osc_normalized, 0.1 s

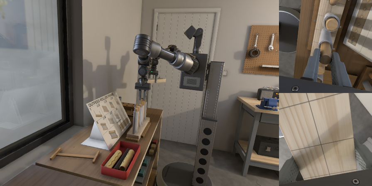R 500 -297 290, 0 0 -100, 91 -42 0, 85. L 376 321 237, -1 0 -100, 99 13 -1, 21. Camera -52 1451 545, 36 -91 -21, -92 -38 6

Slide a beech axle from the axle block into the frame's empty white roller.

[0.000, 0.000, 0.000, 0.000, 0.000, 0.000, -0.36, -0.002, 0.000, -0.017, 0.000, 0.000, 0.000, 0.80]
